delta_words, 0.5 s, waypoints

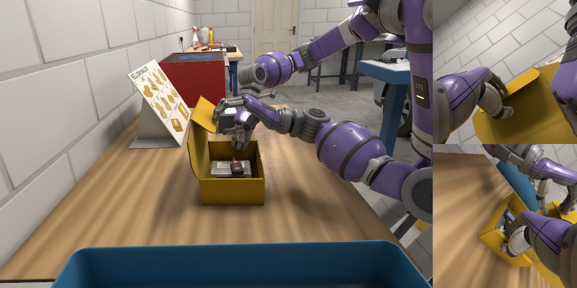R 63 353 803, -26 96 1, -6 0 -100, 3, tips 15 38 124, 21 56 125, 4 57 124, -12 57 121. L 6 236 685, -89 45 6, 45 89 -3, 34, tips 15 -22 124, 21 -72 125, 3 -70 125, -13 -71 122. Base. Camera 1210, -2 39 92, 100 4 0

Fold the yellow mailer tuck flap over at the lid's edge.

R down 8 tipright 1 close 3t501514495i500492497m500496498r500498499 L right 8 up 2 near 2 tipaway 0 open 2t499500501i500499500m501499500r500500500
